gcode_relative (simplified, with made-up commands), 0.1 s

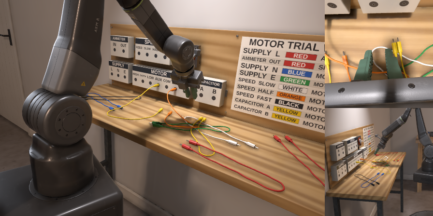R 568 96 932, 53 23 -82, 38 -92 -1, 20. Base. Camera -32 -545 1187, 55 76 -34, 82 -57 5

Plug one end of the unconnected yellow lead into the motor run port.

G91 G1 X-1.2 Y-11.8 Z-15.2 A0.1 B0.0 C0.8 S20.5
